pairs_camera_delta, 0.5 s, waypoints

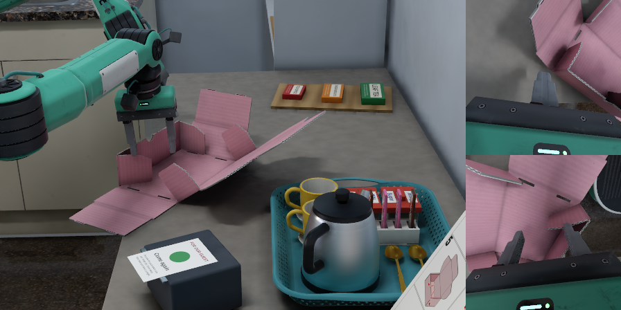R -157 -15 1475, 8 87 49, -100 8 3, 65. L -135 -93 1668, 49 86 15, -13 24 -96, 0. Base. Camera 1460, -3 -91 -41

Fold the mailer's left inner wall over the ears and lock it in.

R: position x=+3 y=+11 z=+5 rotation rx=+0.4 ry=+1.6 rz=-2.5 grip=-1 | L: position x=-4 y=-18 z=-23 rotation rx=-0.7 ry=+5.8 rz=+17.7 | base forward=+0 left=+0 turn_left=+0.0
